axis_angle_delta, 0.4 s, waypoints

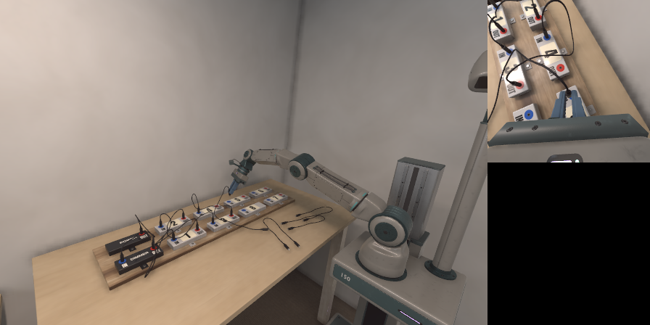R 172 -746 106, 49 -15 -86, -29 -96 1, 10. Base. Camera 912 184 646, -63 -71 -30, -76 65 4

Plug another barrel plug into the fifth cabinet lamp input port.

position: -0.1 -0.7 -2.4; rotation: -0.31 -0.93 -0.19 8.4; gripper: 0.0
base: 0.0 0.0 0.0
